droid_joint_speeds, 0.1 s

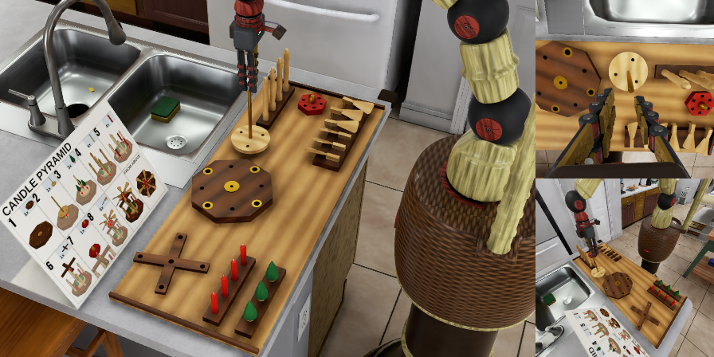R joints 14 24 24 80 0 52 -14, 650 -159 247, -1 0 -100, 0 -100 0, 28. Torso joints 424. Base. Camera 94 1247 1385, 24 -67 -70, -94 -34 0

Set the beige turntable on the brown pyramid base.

[0.01, 0.03, 0.00, -0.03, 0.00, 0.00, -0.01, 0.79, 0.000, 0.000, 0.000, 0.00]
